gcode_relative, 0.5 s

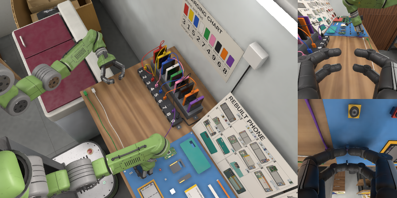R 388 -255 15, -42 -2 -91, 6 -100 0, 1, tips 18 -8 130, 18 9 130, -18 7 129, -18 -6 129. L 496 147 141, 2 -96 -28, -100 -2 0, 24, tips 18 20 131, 18 -20 131, -18 -20 130, -18 19 130. Base. Camera 366 -433 1172, 19 37 -91, 87 -49 -2

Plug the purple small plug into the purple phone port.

T1 G91 G1 X1.1 Y-0.4 Z0.0 A0.0 B0.0 C0.0 S0.0
T2 G91 G1 X0.0 Y0.0 Z0.0 A0.0 B0.0 C0.0 S23.9
